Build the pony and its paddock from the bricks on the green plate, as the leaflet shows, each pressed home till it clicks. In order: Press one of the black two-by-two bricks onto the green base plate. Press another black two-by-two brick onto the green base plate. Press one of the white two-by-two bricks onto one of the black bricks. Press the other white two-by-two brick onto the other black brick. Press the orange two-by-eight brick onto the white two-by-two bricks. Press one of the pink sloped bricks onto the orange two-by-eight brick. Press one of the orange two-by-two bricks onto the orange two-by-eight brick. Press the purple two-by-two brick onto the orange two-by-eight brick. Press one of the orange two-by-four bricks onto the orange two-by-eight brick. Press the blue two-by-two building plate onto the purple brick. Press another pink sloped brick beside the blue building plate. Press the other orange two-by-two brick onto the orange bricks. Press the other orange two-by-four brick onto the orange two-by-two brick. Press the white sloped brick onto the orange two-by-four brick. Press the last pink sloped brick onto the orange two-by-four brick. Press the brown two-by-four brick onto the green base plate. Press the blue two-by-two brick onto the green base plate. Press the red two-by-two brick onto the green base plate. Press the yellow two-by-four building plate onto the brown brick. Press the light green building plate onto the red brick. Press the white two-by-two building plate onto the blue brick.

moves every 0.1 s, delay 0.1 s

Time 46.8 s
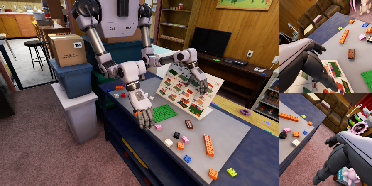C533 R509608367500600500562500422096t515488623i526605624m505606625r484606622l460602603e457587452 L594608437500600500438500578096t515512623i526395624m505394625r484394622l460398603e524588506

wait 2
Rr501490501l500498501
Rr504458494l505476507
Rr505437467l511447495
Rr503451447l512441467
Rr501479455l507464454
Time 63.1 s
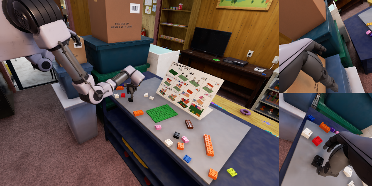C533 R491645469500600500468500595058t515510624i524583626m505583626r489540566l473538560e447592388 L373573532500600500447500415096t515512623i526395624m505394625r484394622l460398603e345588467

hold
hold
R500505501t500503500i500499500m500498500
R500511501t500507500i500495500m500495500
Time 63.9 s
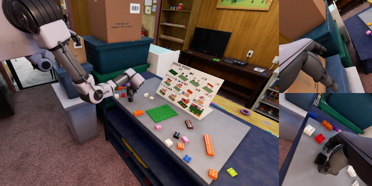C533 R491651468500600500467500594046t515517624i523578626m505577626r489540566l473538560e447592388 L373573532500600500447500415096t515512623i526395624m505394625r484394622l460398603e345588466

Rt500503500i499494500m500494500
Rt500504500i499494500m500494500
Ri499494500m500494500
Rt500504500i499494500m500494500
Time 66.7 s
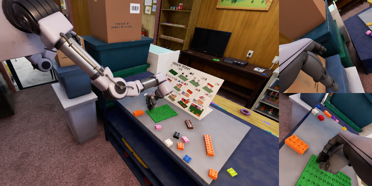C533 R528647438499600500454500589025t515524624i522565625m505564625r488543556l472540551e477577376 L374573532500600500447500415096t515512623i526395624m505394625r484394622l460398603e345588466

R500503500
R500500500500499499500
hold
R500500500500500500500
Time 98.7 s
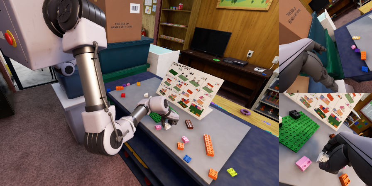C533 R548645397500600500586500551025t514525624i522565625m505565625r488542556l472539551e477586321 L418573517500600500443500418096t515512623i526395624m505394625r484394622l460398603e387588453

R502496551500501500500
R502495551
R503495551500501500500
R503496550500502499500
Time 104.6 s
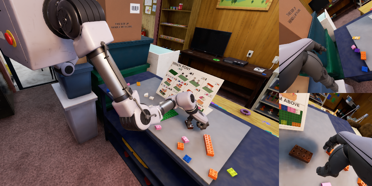C533 R590645389500600500600500492058t515510624i524583625m505583625r489540566l473538559e501584341 L418573517500600500443500418096t515512623i526395624m505394625r484394622l460398603e387588453

R523502464499510500500
R518502471500508500500
R514501478500506500500
R508500486500504500500
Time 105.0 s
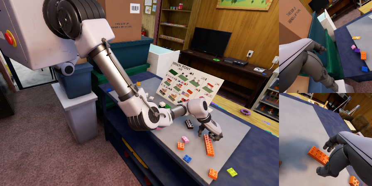C533 R601645373500600500597500477058t515510624i524583625m505583625r489540566l473538559e507579337 L418573517500600500443500418096t515512623i526395624m505394625r484394622l460398603e387588453

R504500494
hold
hold
hold
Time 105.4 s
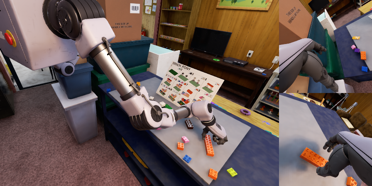C533 R603646369500600500596500474058t515510624i524583625m505583625r489540566l473538559e509578337 L418573517500600500443500418096t515512623i526395624m505394625r484394622l460398603e387588453

hold
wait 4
R498505500t500505500i500497500m500497500
R497511499t500506500i500495500m500495500
R498515499m500495500
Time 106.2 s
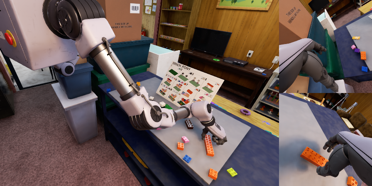C533 R603647369500600500596500474054t515512624i524581625m505582625r489540566l473538559e509579337 L418573517500600500443500418096t515512623i526395624m505394625r484394622l460398603e387588453

R500515500t500505500i500495500m500495500
R500512501500500499500i500495500m500495500
R500507500t499503500i500495500m500495500
R500504499t499503500i500495500m500495500
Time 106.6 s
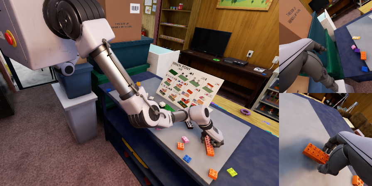C533 R602653369500600500596500474042t516518624i523575625m505575625r489540566l473538559e508580341 L418573517500600500443500418096t515512623i526395624m505394625r484394622l460398603e387588453

Rt500503500i500495500m500495500
Rt500503500i500495500m500495500
Rt500503500i500495500m500495500
Rt500503500i500495500m500495500
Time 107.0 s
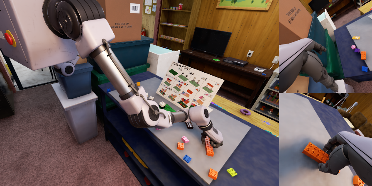C533 R603653369501600500596500474032t515521624i522569625m505569625r489540566l473538559e507580341 L418573517500600500443500418096t515512623i526395624m505394625r484394622l460398603e387588453

Rt500503500i500495500m500495500
Rt500500501i500499500m500499500
Rt501514497i500494498m500495497r500500499l500500499
Rt503528492i499488496m500489495r500500497l500500497
Rt504537486i499483494m500484493
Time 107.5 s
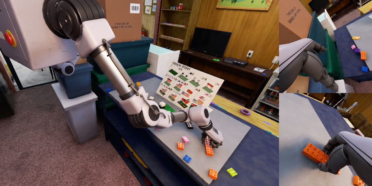C533 R603653369501600500596499474028t515522625i522565625m505565625r489540566l473538559e507580341 L418573517500600500443500418096t515512623i526395624m505394625r484394622l460398603e387588453

Rt504534487r500500497l500500498
Rt504535486i498480493m500482492r500500497l500500498
R500499501l500500498
R499493501r500500497l500500498
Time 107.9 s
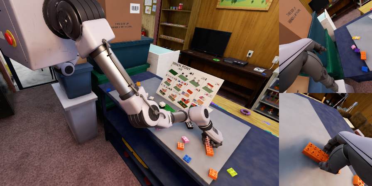C533 R603653369501600500596499474025t515525624i522565625m505565625r489540562l473538556e507581341 L418573517500600500443500418096t515512623i526395624m505394625r484394622l460398603e387588453

R498486503500501500500
R492479509500503500500r500501497l500501498
R485477519500506500500
R476482530500509501500
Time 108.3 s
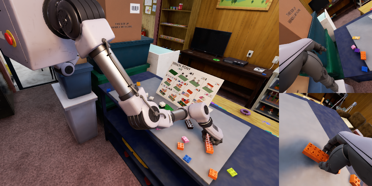C533 R601648371501600500596499472025t515525624i522565625m505565625r488540558l473538553e507580338 L418573517500600500443500418096t515512623i526395624m505394625r484394622l460398603e387588453

R469489538500511501500m500482493r500501499l500501498
R466493543500512501500
R465495544500513500500
R466495544500513500500m500482492r500501499l500501500
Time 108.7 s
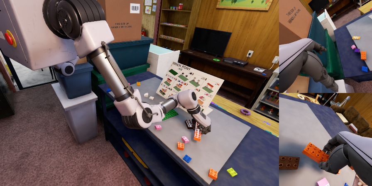C533 R589642385500600500591500458025t515525624i522565625m505565625r488542557l472539551e501585345 L418573517500600500443500418096t515512623i526395624m505394625r484394622l460398603e387588453

R465496544500513501500
R465496544500513501500
R465496545500513501500
R465496544500513500500
